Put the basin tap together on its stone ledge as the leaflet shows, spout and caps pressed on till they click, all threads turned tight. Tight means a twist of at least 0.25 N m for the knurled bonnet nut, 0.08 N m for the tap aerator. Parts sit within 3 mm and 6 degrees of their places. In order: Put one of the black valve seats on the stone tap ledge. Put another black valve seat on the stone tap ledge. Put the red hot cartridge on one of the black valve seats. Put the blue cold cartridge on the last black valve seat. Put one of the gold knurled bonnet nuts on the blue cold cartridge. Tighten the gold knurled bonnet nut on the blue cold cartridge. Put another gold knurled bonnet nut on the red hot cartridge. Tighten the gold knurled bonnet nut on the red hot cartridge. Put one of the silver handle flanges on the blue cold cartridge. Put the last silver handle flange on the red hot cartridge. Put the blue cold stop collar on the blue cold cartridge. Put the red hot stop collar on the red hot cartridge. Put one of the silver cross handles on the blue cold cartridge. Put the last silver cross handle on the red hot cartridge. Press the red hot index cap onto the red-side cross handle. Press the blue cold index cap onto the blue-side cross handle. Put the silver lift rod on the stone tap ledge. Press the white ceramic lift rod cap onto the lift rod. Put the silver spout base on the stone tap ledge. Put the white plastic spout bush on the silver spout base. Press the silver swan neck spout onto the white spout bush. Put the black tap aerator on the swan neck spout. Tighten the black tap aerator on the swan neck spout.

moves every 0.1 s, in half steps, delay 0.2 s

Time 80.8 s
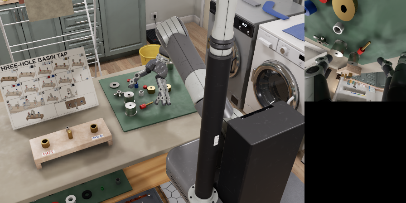C538 R487747579452580464578519440131t500421676i530625657m500576678r470624657e516640520

R509502500489510501500t500507500m500488500
R509502500489510501500t500507500m500488500
R508502498488510499500t500508500m500488500
R505502497488512499500t500508500m500488500
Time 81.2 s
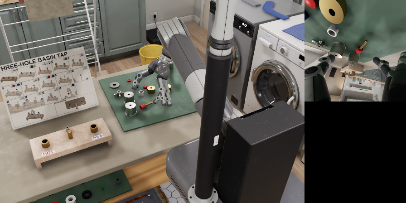C538 R489748578449577461573514433109t500429676i530625657m500561678r470624657e518642522

R508502498489510501500t500509500m500488500
R511502499488510499500t500509500m500488500
R509504500488510499500t500510500m500488500
R505506497488510499500t500510500m500488500
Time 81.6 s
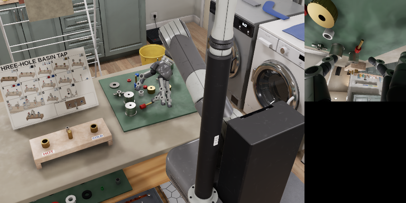C538 R490748578446573459567507426086t500438676i530625657m500547678r470624657e519644524

R507508496488510499500t500509500m500488500
R508506498488510499500t500511500m500488500
R507506501491508500500t500511500m500488500
R506506499491506500500t500512500m500495500
